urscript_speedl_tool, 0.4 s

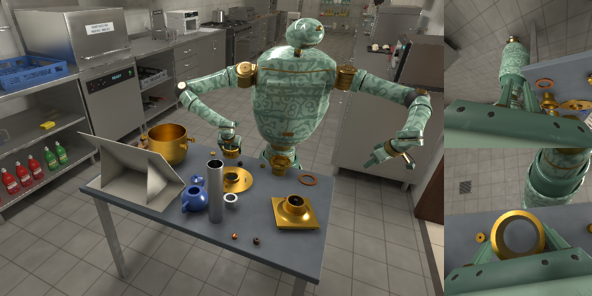R 52 727 1165, 14 87 47, 96 0 -29, 87. L 629 641 915, -24 86 45, -88 1 -48, 21. Base. Camera 788, 0 52 85, 100 0 0

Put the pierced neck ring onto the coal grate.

speedl(in_tool([-0.078, 0.182, -0.177, -0.49, 0.00, 0.83]), a=5) # right
rq_move(77) # right
speedl(in_tool([0.000, 0.000, 0.000, 0.00, 0.00, 0.00]), a=5) # left
rq_move(207) # left
set_base([0.000, 0.000, 0.000])
